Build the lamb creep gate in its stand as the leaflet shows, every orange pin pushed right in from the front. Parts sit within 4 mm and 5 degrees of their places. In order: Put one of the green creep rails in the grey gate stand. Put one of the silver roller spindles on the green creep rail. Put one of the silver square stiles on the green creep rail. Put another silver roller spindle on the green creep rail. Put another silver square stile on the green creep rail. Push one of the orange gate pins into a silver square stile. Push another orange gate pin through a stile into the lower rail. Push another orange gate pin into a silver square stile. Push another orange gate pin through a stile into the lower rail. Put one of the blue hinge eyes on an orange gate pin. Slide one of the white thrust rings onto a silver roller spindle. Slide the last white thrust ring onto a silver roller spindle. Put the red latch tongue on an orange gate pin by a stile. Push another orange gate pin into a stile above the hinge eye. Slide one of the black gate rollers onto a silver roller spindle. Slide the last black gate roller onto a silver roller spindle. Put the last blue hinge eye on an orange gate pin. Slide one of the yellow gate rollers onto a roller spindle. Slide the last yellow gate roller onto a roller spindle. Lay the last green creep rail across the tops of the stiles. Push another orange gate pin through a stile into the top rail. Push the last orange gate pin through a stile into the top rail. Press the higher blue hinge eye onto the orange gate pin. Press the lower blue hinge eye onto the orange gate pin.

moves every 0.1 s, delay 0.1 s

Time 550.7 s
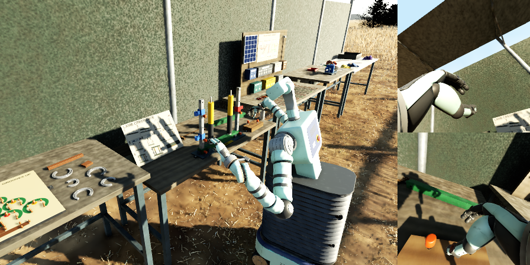C524 R615694770461591487457494590060t513503605i520575606m505575605e674681695 L512630509449522584541591501033t513483604i520438605m506438605e591696472

hold
hold
hold
hold
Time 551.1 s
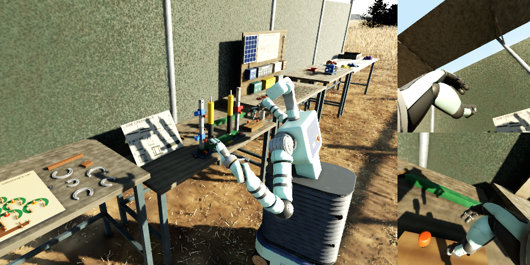C524 R615695771463592486456496590060t513503605i520575606m505575605e673680695 L512630508449521584541591501033t513483604i520438605m506438605e591696472

hold
R500498499
R499498498
hold
hold
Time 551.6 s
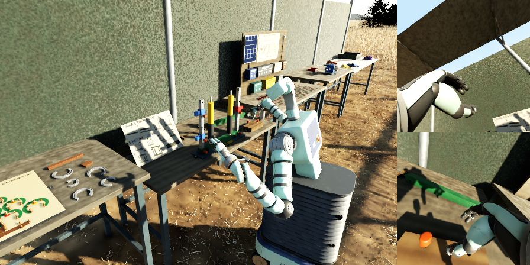C524 R614695771463592486456496590060t513503605i520575606m505575605e673680695 L512630509449521584541591501033t513483604i520438605m506438605e591696472

hold
B503498502
B512492507
R500500501 B525484514
B536478520
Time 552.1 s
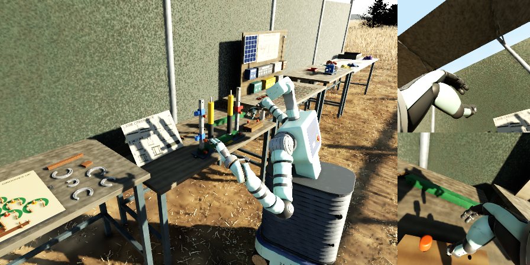C524 R610694773463592487454495589060t513503605i520575606m505575605e667680702 L512630509448521583540591502033t513483604i520438605m506438605e591696477

B543473524
B546471525
B546472525
B541475523
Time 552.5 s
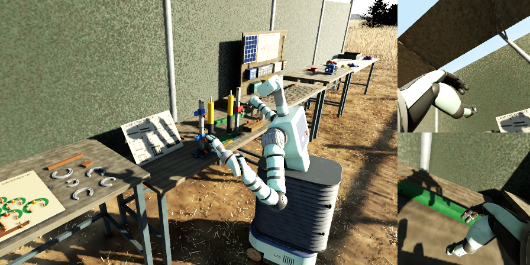C524 R584696792465592483448496585060t513503605i520575606m505575605e647680724 L506630521442522579541591504033t513483604i520438605m506438605e588696493

B532479519
B521486512
B509495505
hold
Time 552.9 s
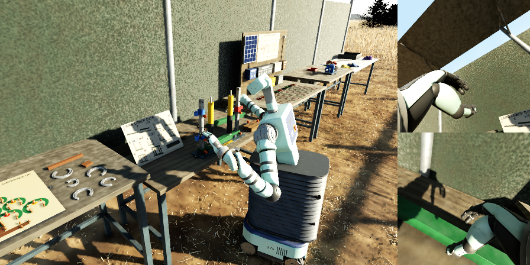C524 R567696802466592481444496583060t513503605i520575606m505575605e637680734 L502630528438522576540591506033t513483604i520438605m506438605e587696502

hold
hold
hold
hold
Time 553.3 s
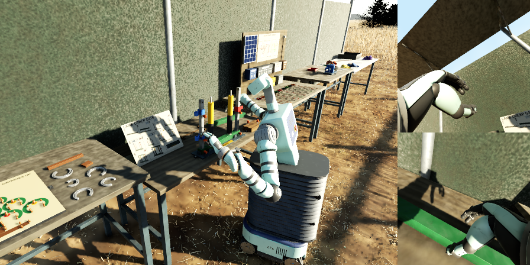C524 R568695800466592482444495583060t513503605i520575606m505575605e637680734 L503630526438521576540591507033t513483604i520438605m506438605e586696501

hold
hold
hold
hold
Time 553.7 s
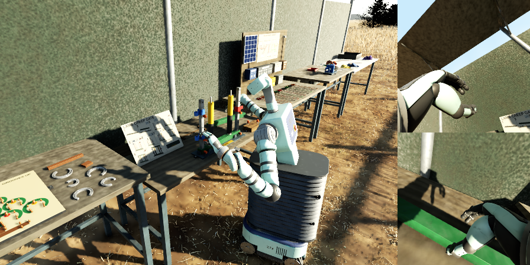C524 R568695801466592482444496583060t513503605i520575606m505575605e637680734 L503630526438521576540591507033t513483604i520438605m506438605e586696502

R500502502500499499500t500502500i500498500m500497500
R499505505500499498500i500499500m500499500
R498507508500498497500t500507500i499497500m500496499
R497509510500497496500t500501500i499500500m500499500
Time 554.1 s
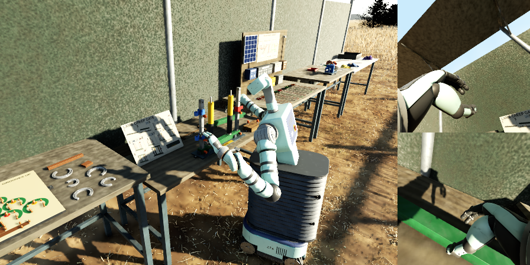C524 R567697802468593481443497582057t513505605i520574606m505574605e634678734 L502630526438522576540591507033t513483604i520438605m506438605e586696502

R498507508500498497500t500506500i500497500m500496500
R499504505500499498500t500499500i500499500m500501500
R500501502
R501499500
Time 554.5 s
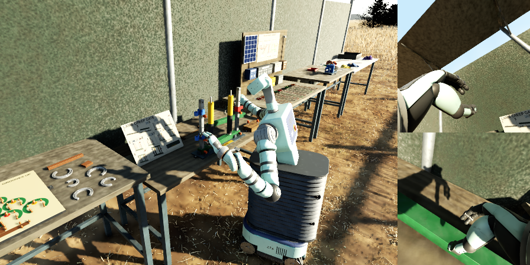C524 R566701806472594479440500580051t513508605i520572606m505572605e630675736 L502630526438522576540591507033t513483604i520438605m506438605e586696502

hold
hold
R500509499
R499520498
R499522497
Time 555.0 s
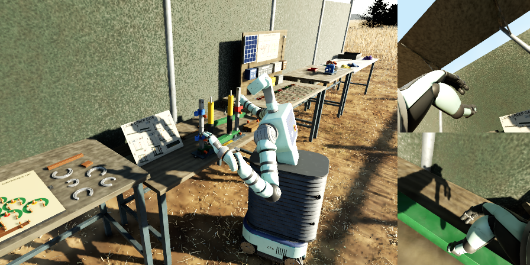C524 R566704806472594479440500580054t513507605i520572606m505573605e630677735 L502630526438521576540591507033t513483604i520438605m506438605e586696502

R500520498
R500514499
R500508498
R500503498
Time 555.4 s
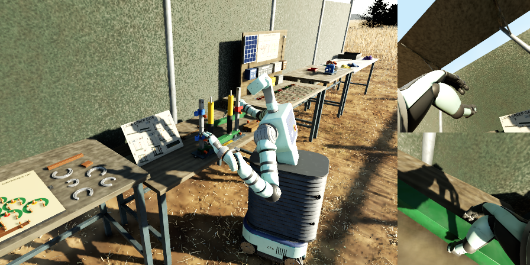C524 R566712805472594479440500580054t513507605i520572606m505573605e629680733 L502630526438522576540591507033t513483604i520438605m506438605e586696501

hold
hold
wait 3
R502498500
hold
